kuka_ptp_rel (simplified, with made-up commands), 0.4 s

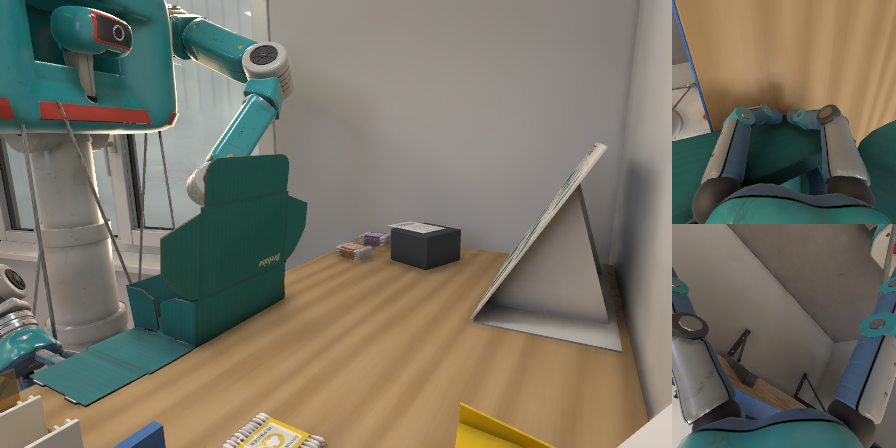R joints 18 22 -116 83 -26 -85 48, 169 -196 679, 68 -13 -72, 19 98 0, 126, tips 0 -104 100, 104 0 100, 0 103 102, -102 0 102. L joints 73 7 -121 83 43 -61 -25, 394 60 798, 44 11 -89, 73 53 43, 16, tips 0 14 119, 12 0 119, 0 -16 120, -14 0 120. Torso joints 591. Base. Camera 747 -558 1057, -33 92 -20, 94 33 -2

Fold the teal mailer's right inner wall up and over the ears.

R: PTP_REL {A1 2.05, A2 1.49, A3 1.30, A4 1.45, A5 1.15, A6 1.39, A7 -1.13}
L: GRIP(1.4)
L: SET_index({index_x -0.9, index_y 0.0, index_z 0.1})
